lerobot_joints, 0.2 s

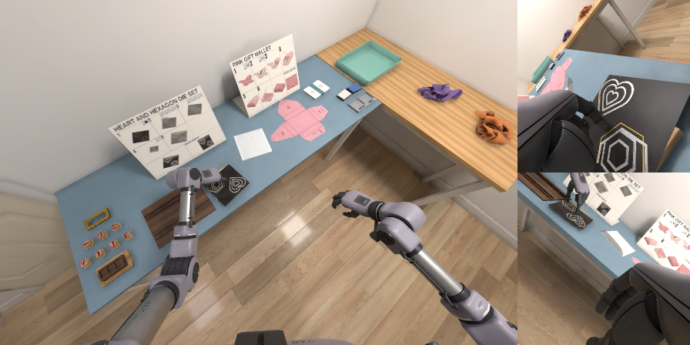R joints -29 56 129 53 -50 -11, 350 -341 137, 0 0 -100, 77 64 0, 30, tips 15 24 125, 22 69 125, 5 70 125, -13 70 122, -33 70 109. L joints 17 2 82 35 -77 -75, 536 192 30, 17 4 -99, -34 94 -2, 45, tips 15 -6 124, 24 -88 125, 5 -44 74, -11 -40 66, -27 -38 59. Torso joints 621. Base. Head -3 66. Camera 220 -3 831, 41 -2 -91, -5 -100 0
{"right_j1.pos": -28.5, "right_j2.pos": 55.8, "right_j3.pos": 129.0, "right_j4.pos": 53.4, "right_j5.pos": -50.1, "right_j6.pos": -11.2, "right_grip.pos": 31, "right_thumb_x.pos": 15.4, "right_thumb_y.pos": 24.4, "right_thumb_z.pos": 124.8, "right_index_x.pos": 22.5, "right_index_y.pos": 69.5, "right_index_z.pos": 125.3, "right_middle_x.pos": 5.0, "right_middle_y.pos": 69.6, "right_middle_z.pos": 125.4, "right_ring_x.pos": -12.8, "right_ring_y.pos": 69.8, "right_ring_z.pos": 121.6, "right_little_x.pos": -32.9, "right_little_y.pos": 70.1, "right_little_z.pos": 109.4, "left_j1.pos": 16.6, "left_j2.pos": 1.7, "left_j3.pos": 81.8, "left_j4.pos": 35.0, "left_j5.pos": -77.4, "left_j6.pos": -74.9, "left_grip.pos": 47, "left_thumb_x.pos": 15.0, "left_thumb_y.pos": -5.8, "left_thumb_z.pos": 124.5, "left_index_x.pos": 24.2, "left_index_y.pos": -87.5, "left_index_z.pos": 125.4, "left_middle_x.pos": 5.0, "left_middle_y.pos": -43.7, "left_middle_z.pos": 74.5, "left_ring_x.pos": -11.3, "left_ring_y.pos": -39.8, "left_ring_z.pos": 65.6, "left_little_x.pos": -27.0, "left_little_y.pos": -37.5, "left_little_z.pos": 59.2, "t1.pos": 620.8, "forward.pos": 0.0, "left.pos": 0.0, "turn_left.pos": 0.0, "pan.pos": -3.0, "tilt.pos": 65.9}

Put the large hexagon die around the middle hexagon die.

{"right_j1.pos": -28.4, "right_j2.pos": 55.7, "right_j3.pos": 129.0, "right_j4.pos": 53.4, "right_j5.pos": -50.2, "right_j6.pos": -11.2, "right_grip.pos": 31, "right_thumb_x.pos": 15.5, "right_thumb_y.pos": 24.4, "right_thumb_z.pos": 124.8, "right_index_x.pos": 22.7, "right_index_y.pos": 70.1, "right_index_z.pos": 126.0, "right_middle_x.pos": 5.0, "right_middle_y.pos": 69.6, "right_middle_z.pos": 125.4, "right_ring_x.pos": -13.0, "right_ring_y.pos": 69.9, "right_ring_z.pos": 121.6, "right_little_x.pos": -33.2, "right_little_y.pos": 70.7, "right_little_z.pos": 109.7, "left_j1.pos": 16.5, "left_j2.pos": 1.8, "left_j3.pos": 84.7, "left_j4.pos": 34.8, "left_j5.pos": -79.7, "left_j6.pos": -73.2, "left_grip.pos": 36, "left_thumb_x.pos": 14.8, "left_thumb_y.pos": -12.1, "left_thumb_z.pos": 124.5, "left_index_x.pos": 23.2, "left_index_y.pos": -80.2, "left_index_z.pos": 125.5, "left_middle_x.pos": 5.0, "left_middle_y.pos": -43.7, "left_middle_z.pos": 71.5, "left_ring_x.pos": -11.3, "left_ring_y.pos": -39.8, "left_ring_z.pos": 62.6, "left_little_x.pos": -27.0, "left_little_y.pos": -37.5, "left_little_z.pos": 56.2, "t1.pos": 620.9, "forward.pos": -0.1, "left.pos": -0.1, "turn_left.pos": 0.0, "pan.pos": -3.1, "tilt.pos": 65.9}
